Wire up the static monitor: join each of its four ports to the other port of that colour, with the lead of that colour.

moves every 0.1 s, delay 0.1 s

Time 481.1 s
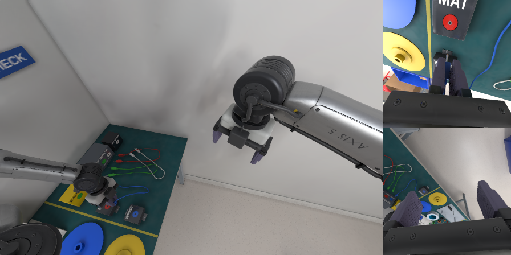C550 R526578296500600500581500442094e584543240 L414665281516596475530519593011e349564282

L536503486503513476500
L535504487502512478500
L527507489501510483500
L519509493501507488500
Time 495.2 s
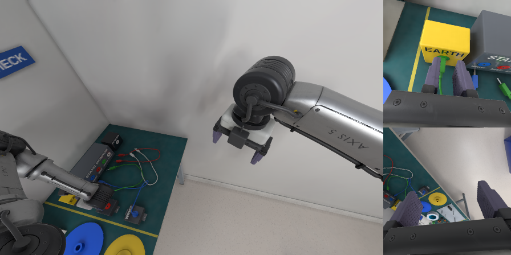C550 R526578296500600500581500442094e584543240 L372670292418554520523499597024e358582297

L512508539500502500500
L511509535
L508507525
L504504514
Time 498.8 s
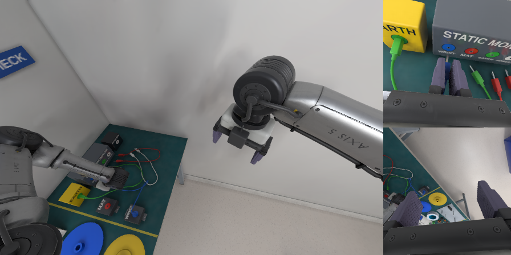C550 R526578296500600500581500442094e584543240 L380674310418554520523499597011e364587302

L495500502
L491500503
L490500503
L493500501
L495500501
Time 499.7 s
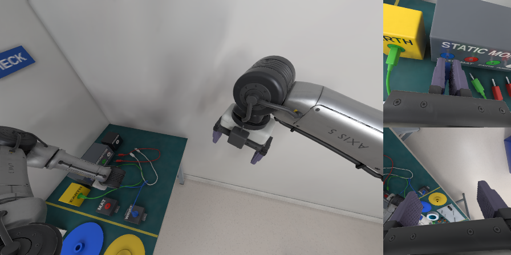C550 R526578296500600500581500442094e584543240 L376674311418554520523500597011e362585301

hold
L495500502500500500500
L491500503
L488500503
L487499503
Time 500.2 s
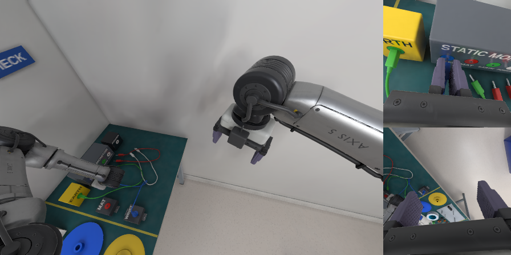C550 R526578296500600500581500442094e584543240 L374674311418554519523500597011e362584300

L486499504
L483498504
L485498504
hold
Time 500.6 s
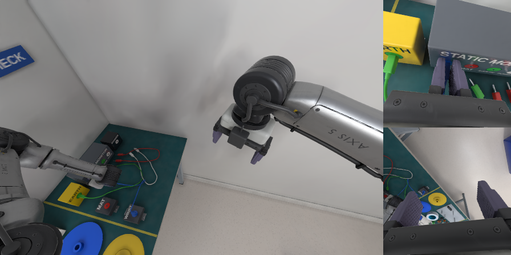C550 R526578296500600500581500442094e583543240 L372674312419556519523500597011e360582299

L489498503
L494499502
L498500501
L502500500
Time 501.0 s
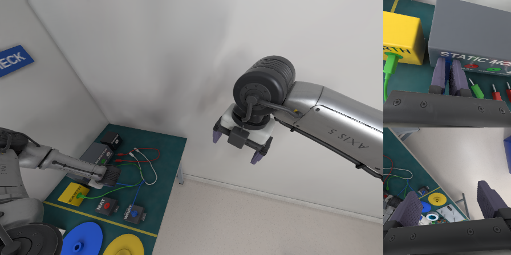C550 R526578296500600500581500442094e583543240 L372674312419556519523500597011e360582299

hold
L502500500
hold
hold
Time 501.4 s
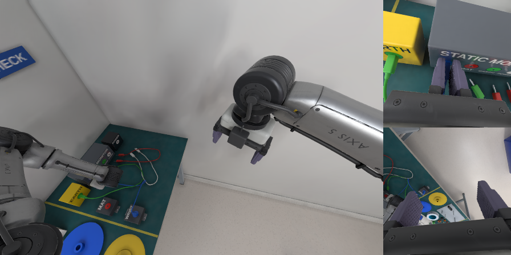C550 R526578296500600500581500442094e584543240 L373674312418554520523500597011e361584299

L502500500500500500513
hold
hold
hold
hold
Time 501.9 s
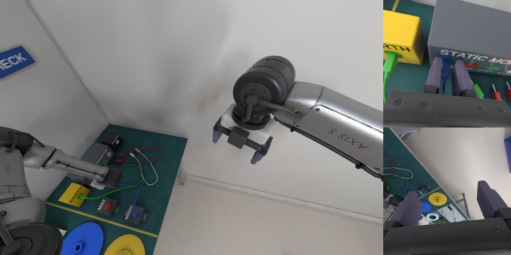C550 R526578296500600500581500442094e584543240 L373674312418554520523500597024e361584300

hold
L501498499
L503495499
L506491501500499500500
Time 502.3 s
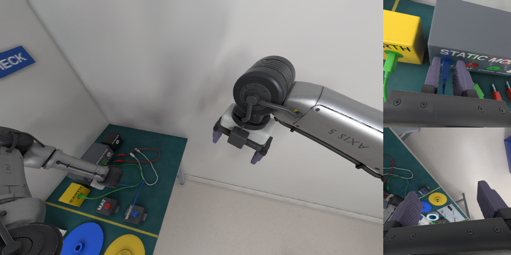C550 R526578296500600500581500442094e584543240 L373674312418554520523500597024e361584300

L509488505500498500500
L513490514500496500512
L517496525500494500500
L520502535500492500500
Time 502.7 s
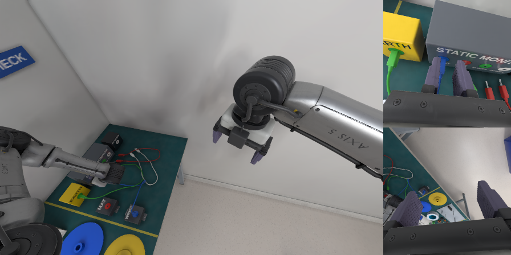C550 R526578296500600500581500442094e584543240 L377670314418554517520499598024e361583300

L522506541500490500500
L521507542500489500500
L520508540500490499500e527513521
L517506533500492499500
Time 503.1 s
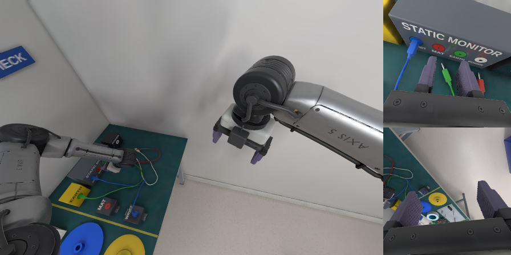C550 R526578296500600500581500442094e584543240 L385671329416554506507500600036e369589307

L512504524500494500500
L506503513
hold
hold
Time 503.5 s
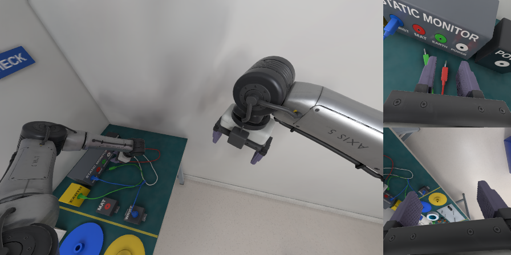C550 R526578296500600500581500442094e584543240 L390673339416554498498500600036e377592312

L500500500
hold
L500504500500500500489
L498511500
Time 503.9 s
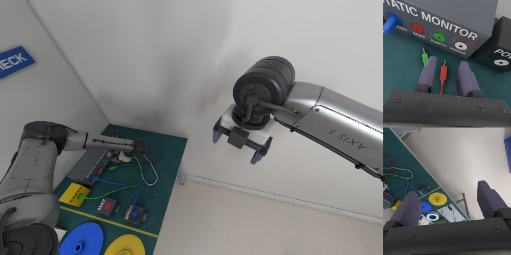C550 R526578296500600500581500442094e584543240 L390674340416554498498500600036e377592312

L497517500500499500500
L497520500
L499519500
L499514500
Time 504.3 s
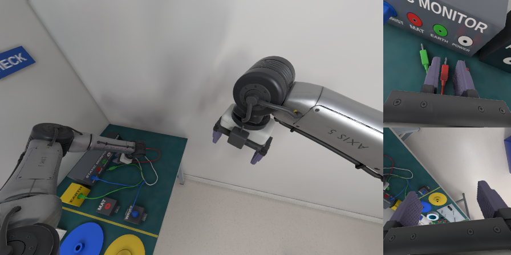C550 R526578296500600500581500442094e584543240 L389681340416554497497500600025e379595313

L500508500
hold
hold
L500500500500500500475
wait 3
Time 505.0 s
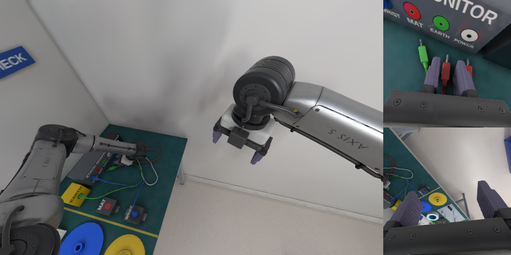C550 R526578296500600500581500442094e584543240 L389684340416554498497500600025e381598314

hold
hold
hold
hold
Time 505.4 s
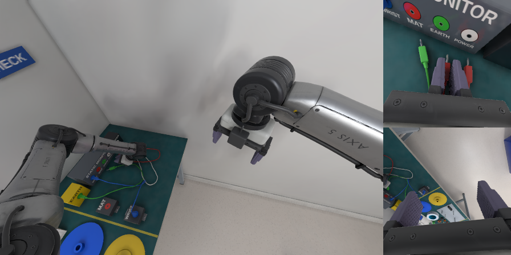C550 R526578296500600500581500442094e584543240 L389684340416554498497500600011e381598314

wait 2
L500495500
L500489500500501499500
L500478499498503497500
L500470496495506494500
L501465492490509489500
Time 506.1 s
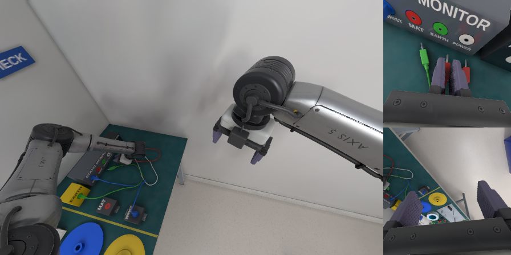C550 R526578296500600500581500442094e584543240 L389681340417555498498500600011e378595313

L501467486487513485500
L502476479485515483500
L503487473485516482500
L505496469484516482500
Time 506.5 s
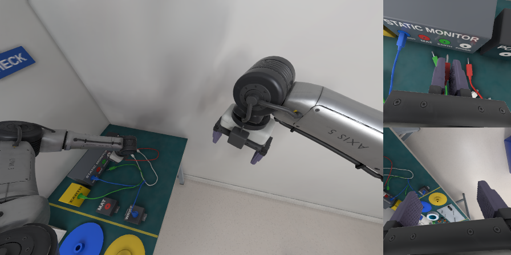C550 R526578296500600500581500442094e584543240 L390666335429571501518516597011e366583304

L505499468484516481500
L505500469484516481500
L505501471484516481500
L505501471484516481500
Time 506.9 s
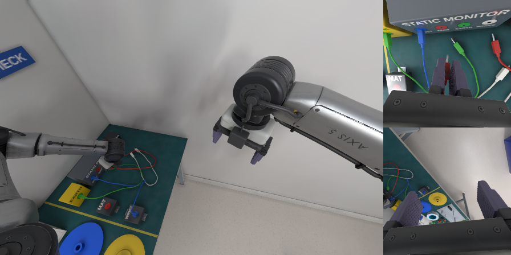C550 R526578296500600500581500442094e584543240 L392665322450587498545528585011e357575295

L505501471484516481500e485489479
L505501471484517481500
L505501472484517481500
L505501470483517481500
